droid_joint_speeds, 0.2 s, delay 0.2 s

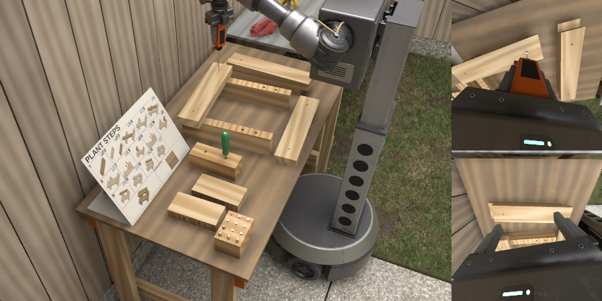R joints 120 43 -119 127 -71 13 68, 427 -289 314, 0 0 -100, -97 -23 0, 106. L joints 109 -11 -120 67 -66 30 -38, 570 -25 294, 2 1 -100, -46 -89 -2, 42. Torso joints 804. Base. Camera -182 1547 1338, 30 -65 -70, -91 -42 0

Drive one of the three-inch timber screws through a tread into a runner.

[0.00, 0.00, 0.00, -0.01, 0.00, 0.00, -0.01, 0.04, -0.02, -0.01, -0.01, -0.02, 0.01, 0.00, -0.01, 0.77, 0.000, 0.000, 0.000, 0.00]
